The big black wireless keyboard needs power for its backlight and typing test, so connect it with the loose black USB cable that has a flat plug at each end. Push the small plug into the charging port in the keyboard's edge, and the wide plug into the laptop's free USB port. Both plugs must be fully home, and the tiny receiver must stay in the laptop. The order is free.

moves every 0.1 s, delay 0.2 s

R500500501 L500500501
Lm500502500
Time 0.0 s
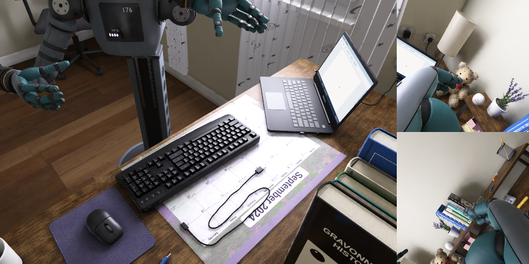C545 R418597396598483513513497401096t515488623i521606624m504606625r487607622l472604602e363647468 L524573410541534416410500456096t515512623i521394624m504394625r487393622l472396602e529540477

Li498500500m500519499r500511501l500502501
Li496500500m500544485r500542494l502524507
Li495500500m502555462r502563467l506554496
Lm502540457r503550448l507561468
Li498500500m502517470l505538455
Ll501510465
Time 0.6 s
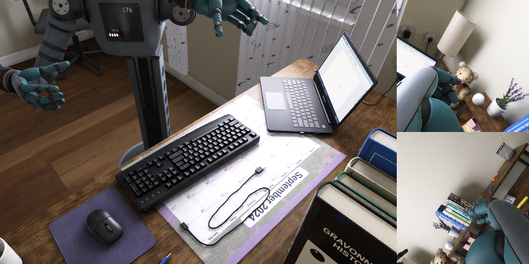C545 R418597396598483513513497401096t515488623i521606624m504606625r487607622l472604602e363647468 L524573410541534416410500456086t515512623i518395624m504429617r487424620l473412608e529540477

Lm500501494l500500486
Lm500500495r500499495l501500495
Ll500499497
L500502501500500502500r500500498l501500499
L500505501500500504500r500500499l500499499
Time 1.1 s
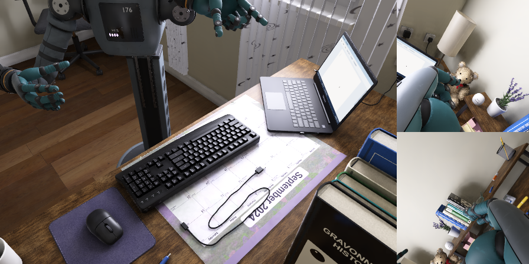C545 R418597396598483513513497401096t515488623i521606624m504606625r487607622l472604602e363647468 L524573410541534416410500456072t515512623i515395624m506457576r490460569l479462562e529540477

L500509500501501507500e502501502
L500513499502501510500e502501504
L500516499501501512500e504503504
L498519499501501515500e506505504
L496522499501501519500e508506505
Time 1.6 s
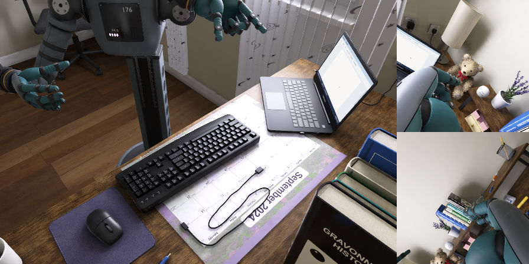C545 R418597396598483513513497401096t515488623i521606624m504606625r487607622l472604602e363647468 L524577409538539416410493457072t515512623i515394624m506457574r490460566l479461560e531541478

L493525499501501522500e509507505
L490526498501501524500e509508506
L486525498500500527500e509510506
L480524497499500531500e511511507
L476521496498500534500e511512507
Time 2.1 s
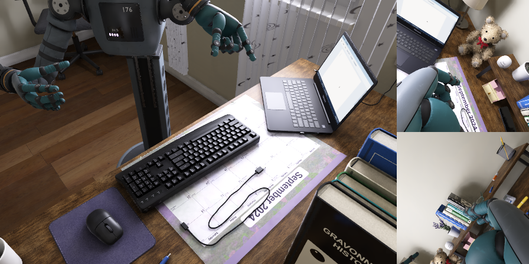C545 R418597396598483513513497401096t515488623i521606624m504606625r487607622l472604602e363647468 L520591408518552416419459458072t515512623i515394624m506457574r490460566l479461560e535544481

L472517495497498536500e512514507
L467511494496497539500e512516506
R499499501 L465503492495496541500e513517506
L465494489494495543500e513518505
L466485487493494545500e512519505
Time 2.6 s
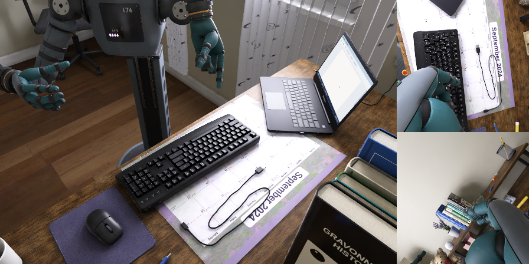C545 R418597396598483513513497401096t515488623i521606624m504606625r487607622l472604602e363647468 L505602404485548414464416459072t515512623i515394624m506457574r490460566l479461560e541551485

L470476485492492547500e511520504
L477468482492490548500e512522502
L486461480493488549500e511523499
L496457479494487549500e510523498
L508456478494486549500e510524498
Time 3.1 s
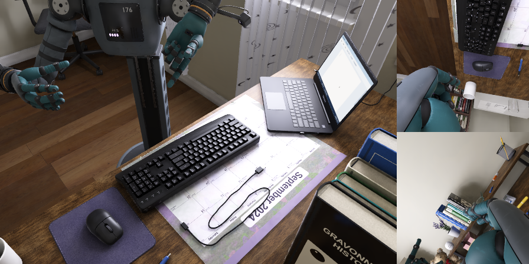C545 R418597396598483513513497401096t515488623i521606624m504606625r487607622l472604602e363647468 L487591395470514406549417472072t515512623i515394624m506457574r490460566l479461560e548562488

L520458477495484550500
L531464477496482549500
L541473477498481547500
L548483478500480546500
L552494480501479545500e504522489
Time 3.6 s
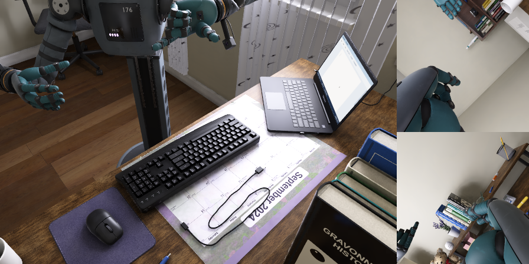C545 R418597396598483513513497401096t515488623i521606624m504606625r487607622l472604602e363647468 L495567382501490401600493502072t515512623i515394624m506457574r490460566l479461560e552574487

L553506483503479543500e504524489
L551518485505479540500e502521487
L547528489507478537500e502519486
L542538493509479535500
L534543497511480532500
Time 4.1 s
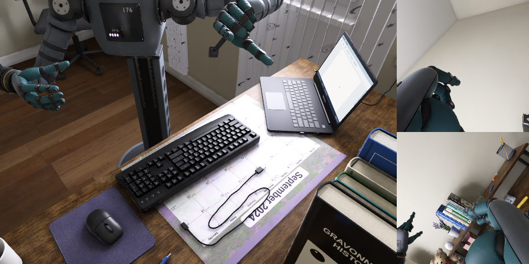C545 R418597396598483513513497401096t515488623i521606624m504606625r487607622l472604602e363647468 L525567370540514410564567538072t515512623i515394624m506457574r490460566l479461560e554585482

L527547500512480528500
L520548503513481525500
L514548507514482523500e498513484
L509546511514483519500e497509485
R499500502 L504542513514484516500e497509484
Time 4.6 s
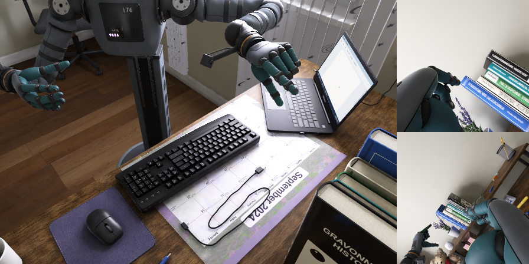C545 R418597396598483513513497401096t515488623i521606624m504606625r487607622l472604602e363647468 L544594369549559436498574567072t515512623i515394624m506457574r490460566l479461560e554593475

L500538514514486514500e496510485
L497532515513488512500e497507488
L496529515512489510500e496504487
L495523514511491507500
L495519514510492506500
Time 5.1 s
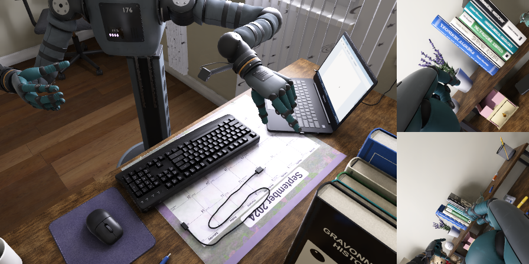C545 R418597396598483513513497401096t515488623i521606624m504606625r487607622l472604602e363647468 L546618377540586469457547577072t515512623i515394624m506457574r490460566l479461560e552597468

L495516513509493505500
L496512510507495503500
L496508508505497502500
L497504505503498501500
L499501503
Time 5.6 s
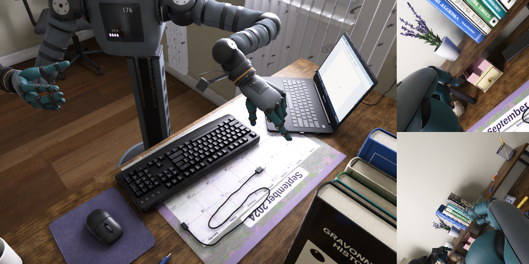C545 R418597396598483513513497401096t515488623i521606624m504606625r487607622l472604602e363647468 L544629384533594489442529576072t515512623i515394624m506457574r490460566l479461560e551599464

hold
hold
L499499501
hold
hold
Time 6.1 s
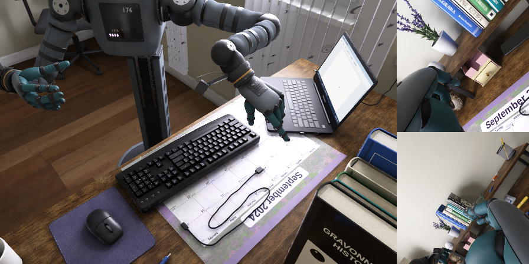C545 R418597396598483513513497401096t515488623i521606624m504606625r487607622l472604602e363647468 L543631385532594494440526576072t515512623i515394624m506457574r490460566l479461560e551600464

hold
L498498502
hold
hold
hold
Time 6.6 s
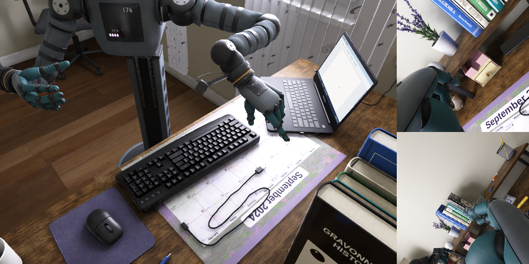C545 R418597396598483513513497401096t515488623i521606624m504606625r487607622l472604602e363647468 L543630386532594494440526576072t515512623i515394624m506457574r490460566l479461560e551600464

L499506502501499501500t500495501i500505501
L500514503503499503500t500489502i500510502
L500517504503499503500t500489501i500512501
L500516504503499502500t500489499i500513495
L500516504503499502500t500490494i500511491
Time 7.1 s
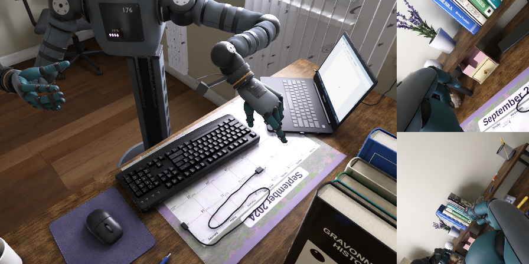C545 R418597396598483513513497401096t515488623i521606624m504606625r487607622l472604602e363647468 L543633386530595496439522576064t515507624i515400625m506457574r490460566l479461560e551600464

L499516503502499503500t499489488i500511484
L499516503503499503500t501489484i501511487
L500516504503500503500t501490487i501510492
L500516504502500502500t501488493i501510498
L500516504503499502500t501490498i501505500
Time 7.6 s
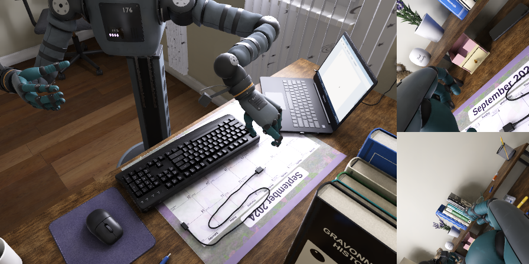C545 R418597396598483513513497401096t515488623i521606624m504606625r487607622l472604602e363647468 L543643388526597502436515576034t516488613i516422610m506457574r490460566l479461560e551602464

L499516503503499503500t501496500i501505500
L499516503503499503500
L500516504503499502500t500501500e499501497
L500516504502499502500t500499500
L500514503502499503500t500497500
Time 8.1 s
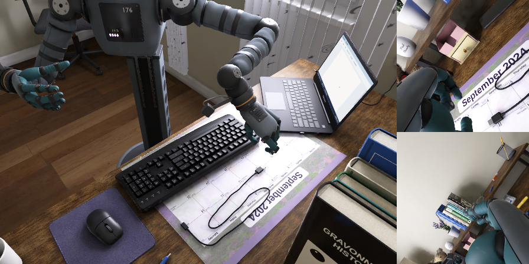C545 R418597396598483513513497401096t515488623i521606624m504606625r487607622l472604602e363647468 L543653389520598508435507576018t517477607i517432608m506457574r490460566l479461560e550603464

L500513503503499502500t500498499i500503499r500500499l500500499
L499508502501500501500t500498500i499500500r499500500l501500500
Lt500499500i500499500r499500500l501500500
L500499501500500500500r500500501l500500501
L500498501
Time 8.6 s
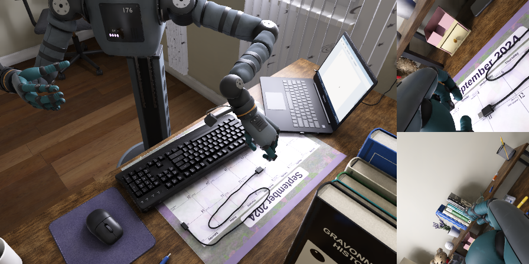C545 R418597396598483513513497401096t515488623i521606624m504606625r487607622l472604602e363647468 L543661391516598513434501575014t517474606i517434607m506457574r490460566l479461559e550604464

L499498501
L499500501
L500508501r500500499l500500499
L501516500
L502523500
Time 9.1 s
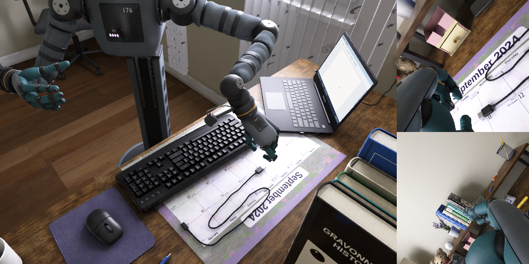C545 R418597396598483513513497401096t515488623i521606624m504606625r487607622l472604602e363647468 L543660391516598513434501575014t517474607i518432608m506457574r490460567l479461560e550604464

L503528500499501499500
L502526500
L501521500
L500516500
L500511501
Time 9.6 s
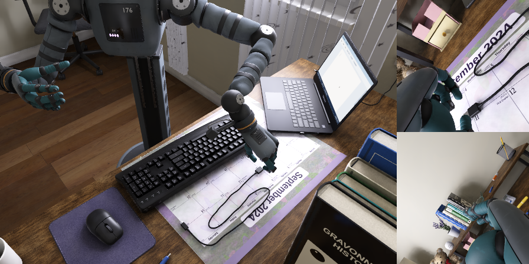C545 R418597396598483513513497401096t515488623i521606624m504606625r487607622l472604602e363647468 L545672390517598512434502576014t517474607i518432608m506457574r490460566l478461559e549608463

L500508501
L499507501
L499504501
hold
L499503501
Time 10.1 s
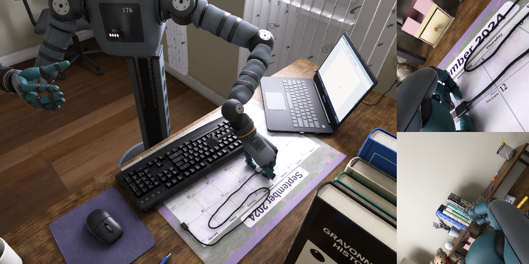C545 R418597396598483513513497401096t515488623i521606624m504606625r487607622l472604602e363647468 L545680390517598512434502575014t517474606i518432607m506457574r490460566l478461559e548611462

hold
Lt501497501i500502501
Lt501495501i500504501
Lt501495500
Li501505500
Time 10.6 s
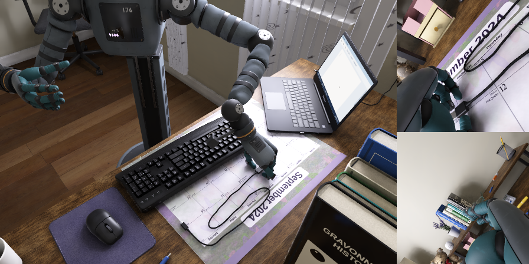C545 R418597396598483513513497401096t515488623i521606624m504606625r487607622l472604602e363647468 L545680390517598512434503575014t517474606i518432607m506457574r490460566l478461559e548611462

Li501505500
hold
Lt500498501i500504501
Lt500497501i500504501
Lt501501500i500500501
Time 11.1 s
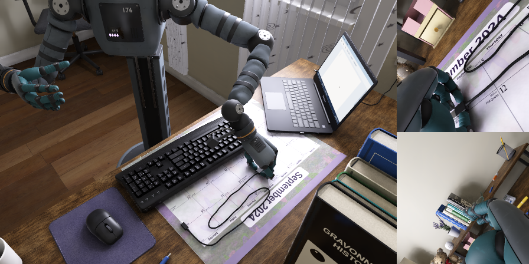C545 R418597396598483513513497401096t515488623i521606624m504606625r487607622l472604602e363647468 L545680389517598511434503575006t517469606i518439607m506457574r490460566l478461559e548611462

Lt501495497i501506497m500500499r500500499l501500499
Lt502488493i502512493m500500497r500500497l501500497
Lt502483491i503515491m500500497
Lm500500497r500500497l501500497
Lt502483491i503517491m500500497r500500497l501499498
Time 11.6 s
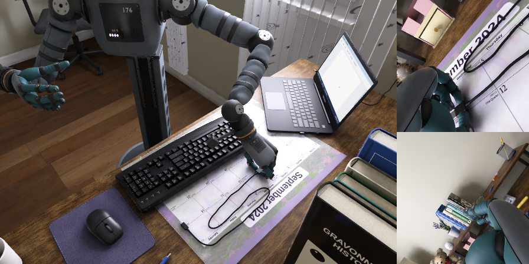C545 R418597396598483513513497401096t515488623i521606624m504606625r487607622l472604602e363647468 L545680389517598511434503575004t517467605i518440607m506457573r490460565l479461558e548611462

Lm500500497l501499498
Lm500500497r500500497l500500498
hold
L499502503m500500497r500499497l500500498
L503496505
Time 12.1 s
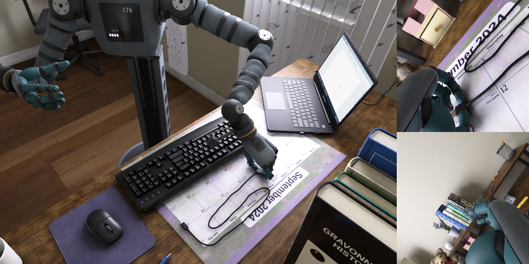C545 R418597396598483513513497401096t515488623i521606624m504606625r487607622l472604602e363647468 L546680390517598511434503575004t518467606i520440607m506457568r490460560l479460554e548611462

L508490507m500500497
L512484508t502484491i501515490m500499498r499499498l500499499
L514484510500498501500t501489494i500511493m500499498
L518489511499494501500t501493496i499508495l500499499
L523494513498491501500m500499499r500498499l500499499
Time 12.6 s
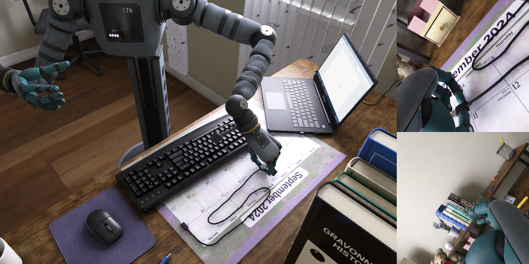C545 R418597396598483513513497401096t515488623i521606624m504606625r487607622l472604602e363647468 L549676392517598512434502575004t517467606i520441608m506456564r490459557l479460552e550608465

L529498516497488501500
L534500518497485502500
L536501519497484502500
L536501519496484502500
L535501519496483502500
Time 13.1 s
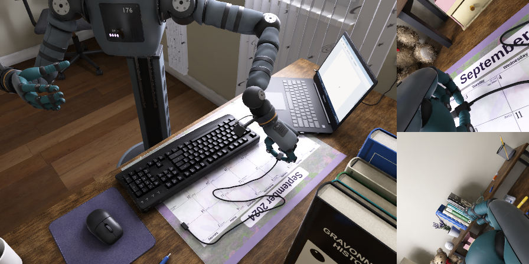C545 R418597396598483513513497401096t515488623i521606624m504606625r487607622l472604602e363647468 L563674399512599511421503561005t518467606i518440608m506455562r490457556l478458551e553601471

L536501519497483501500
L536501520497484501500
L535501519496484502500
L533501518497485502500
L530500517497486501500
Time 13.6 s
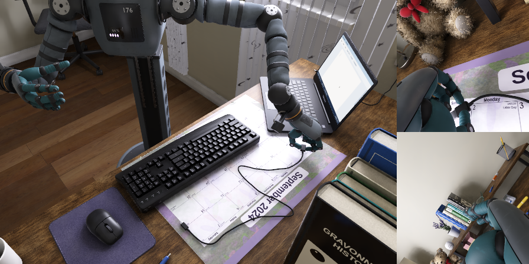C545 R418597396598483513513497401096t515488623i521606624m504606625r487607622l472604602e363647468 L584675409505600507406503533005t518467606i518440608m506455562r490457556l478458551e554597475

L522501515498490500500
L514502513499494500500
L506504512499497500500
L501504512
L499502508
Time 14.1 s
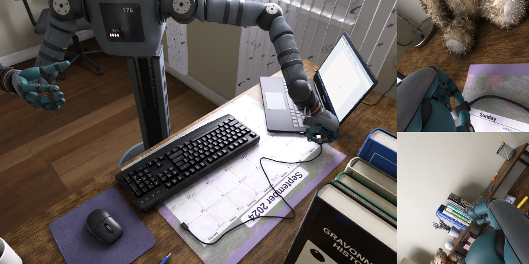C545 R418597396598483513513497401096t515488623i521606624m504606625r487607622l472604602e363647468 L598676417501600503401501511005t518467606i518440608m506455562r490457556l478458551e554596476

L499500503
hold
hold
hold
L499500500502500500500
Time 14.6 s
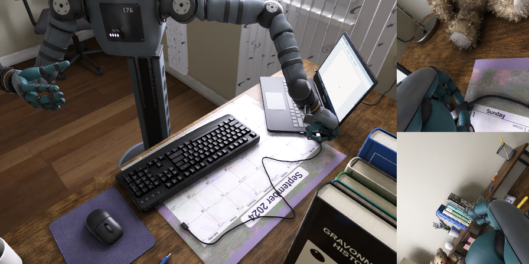C545 R418597396598483513513497401096t515488623i521606624m504606625r487607622l472604602e363647468 L599678420501600502401501510005t518467606i518440608m506455562r490457556l478458551e554595477

L499500499505501500500t499493496i502509495
L499501499508501499500
L499502499509501498500
L499501499508502498500
L499501500507502499500
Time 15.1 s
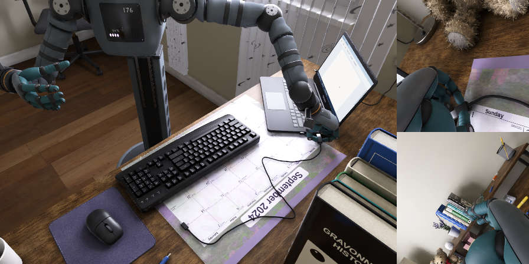C545 R418597396598483513513497401096t515488623i521606624m504606625r487607622l472604602e363647468 L599678420502600508401501511005t518467606i518440608m506455562r490457556l478458551e554598475

L499503501505501499500
L499505501
hold
L499503500t501491496i502511493
Lt501489495i502513492
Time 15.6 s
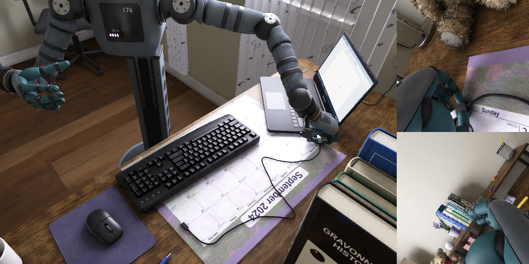C545 R418597396598483513513497401096t515488623i521606624m504606625r487607622l472604602e363647468 L599679420504598521401502514005t517467606i519440608m506455562r490457556l478458551e553602472

Lt502487494i503515491
Lt502489495i503512493
L499503501t501496499i501504498
L499504501t500501500i500499500
Lt500502500
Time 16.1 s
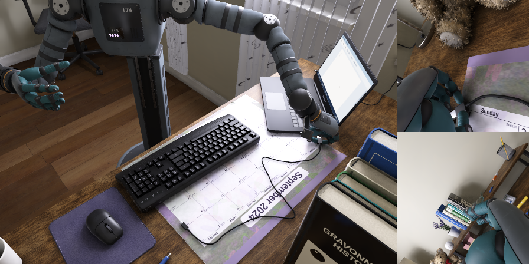C545 R418597396598483513513497401096t515488623i521606624m504606625r487607622l472604602e363647468 L599679420504598520401502514005t516467606i518440608m506455562r490457556l478458551e552603471

Lt500503501i499498500
Lt501503501i500497501
hold
L498502501i500496502
Lt500501500
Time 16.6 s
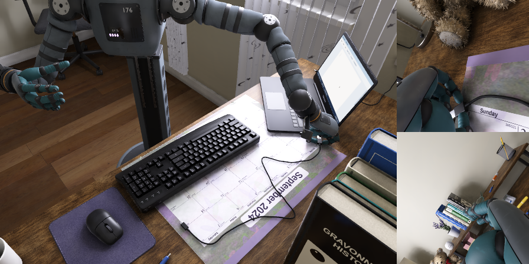C545 R418597396598483513513497401096t515488623i521606624m504606625r487607622l472604602e363647467 L599680420505598520401502514007t516469606i518439606m506455562r490457556l478458551e552603471

Lt501498501i499501502m500502512r500503511l501503509
Lt501496500i500503501
Li500504501
Lt501500500i500500501r500500502
Lt501494497i501505497m500499499r500500499l500499499
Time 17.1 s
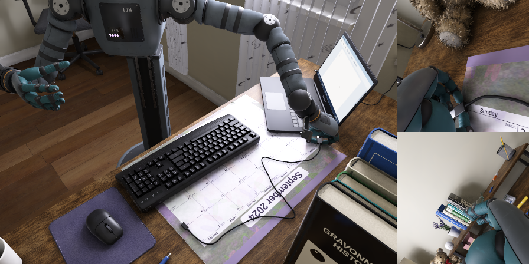C545 R418597396598483513513497401096t515488623i521606624m504606625r487607622l472604602e363647468 L599680420505598520401502514006t517469606i518439607m506457572r490460564l479461558e552603471

Lt502487494i502511494m500500497r500500497l501500498
Lt502482491i503516491m500500497l501500497
Lt502483491m500500497r500500497l501500497
Lt502483491i503517491m500500497r500500497
Lm500500497r500500497l500500498
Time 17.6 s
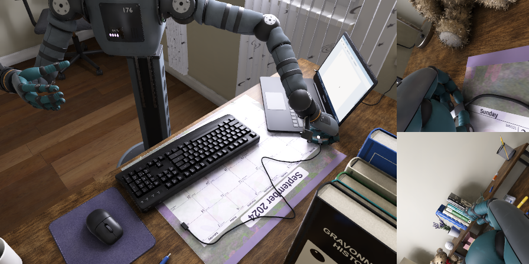C545 R418597396598483513513497401096t515488623i521606624m504606625r487607622l472604602e363647468 L599680420505598520401502514004t518467606i518440607m506457572r490460564l479461558e552603471

Lm500500497r500500497l500500498
hold
L498499501499500501500m500500497r500499497l500499498
L498496501498500501500
L499496502497500501500t501484491i502515490m500500497r500499498l500499498
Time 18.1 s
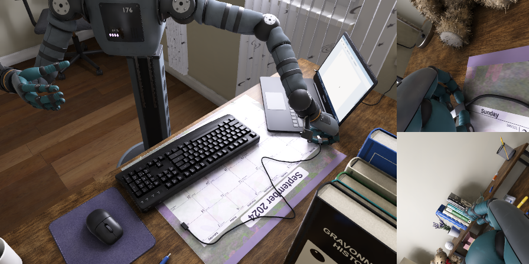C545 R418597396598483513513497401096t515488623i521606624m504606625r487607622l472604602e363647468 L599680420505598520401502513004t518467606i519440607m506457567r490460560l479461554e552603471

L499496503495500501500t501489494i501511493m500499498r500499498
L499497504495500501500t500493496i500508495m500499498
L500498504495500500500m500499499r499499499l500499499
L500499503495499501500m500499499r499499499
L499498503495499501500r500498499
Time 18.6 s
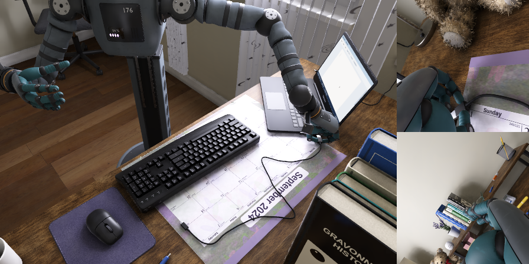C545 R418597396598483513513497401096t515488623i521606624m504606625r487607622l472604602e363647468 L599679420503599514401501514004t518467606i518440608m506456563r490459557l478460551e553599474

L499498503495500501500
L500498502496500500500
L500499502497500500500
hold
hold
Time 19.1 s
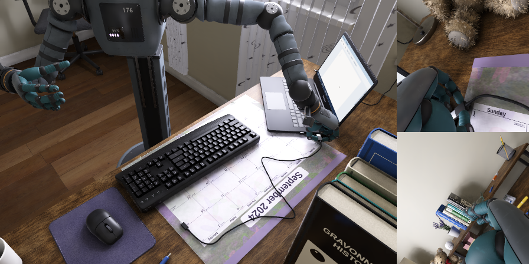C545 R418597396598483513513497401096t515488623i521606624m504606625r487607622l472604602e363647468 L599678421502600505401501513005t518467606i518440608m506455562r490457556l478459551e554596477

hold
L499499501498502499500
L499498502497504497500
L499498503496505497500
L499499503496505498500
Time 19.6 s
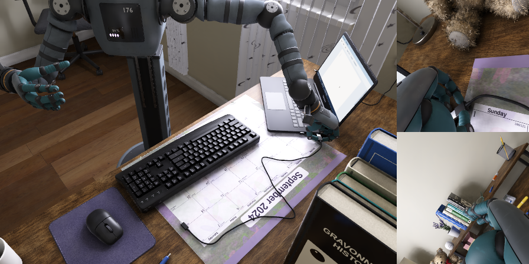C545 R418597396598483513513497401096t515488623i521606624m504606625r487607622l472604602e363647468 L599678421502600504401501513005t518467606i518440608m506455562r490457556l478459551e554595478

L499499503
L499498504
hold
L499498502
L499497502
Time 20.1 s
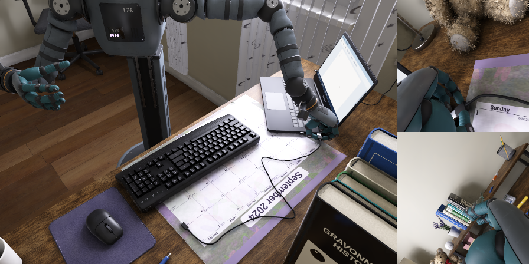C545 R418597396598483513513497401096t515488623i521606624m504606625r487607622l472604602e363647468 L600678422505600498402505520005t518467606i518440608m506455562r490457556l478459551e555591480

L499497502
L499498502503500499500
L499498502506500498500
L499500501508500498500
L498503501510500498500t499491495i502510494
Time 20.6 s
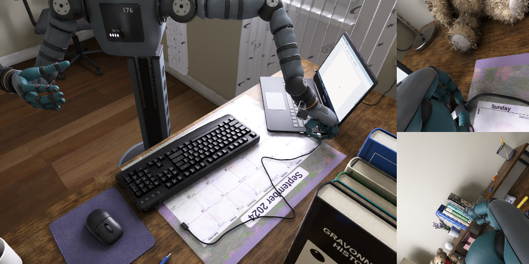C545 R418597396598483513513497401096t515488623i521606624m504606625r487607622l472604602e363647468 L599677422506600500402505520005t518467606i518440608m506455562r490457556l478459551e555591480

L498504501509499498500t499492496i502509495
L498504501507498499500t500490495i502511494
L498502502503497499500t501488494i503513492
L497499502499496499500t501486493i503514491
L497498502498495499500t501485492i502516490
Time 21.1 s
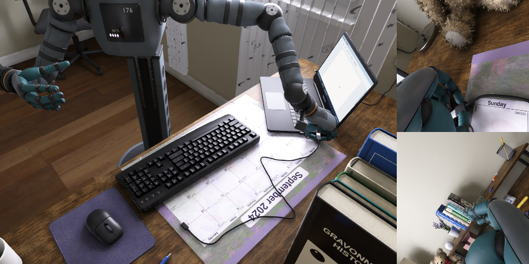C545 R418597396598483513513497401096t515488623i521606624m504606625r487607622l472604602e363647468 L599679423509598516402505520005t517467606i518440608m506455562r490457556l478459551e554597476

L498498502499494498500t501489495i500512493l500499500
L500499503500494501500t501488494
L501499503500495504500t502486493i501514491
L501499504500497502500t502485492i501515490
L501499505500498499500t503483491i503517489
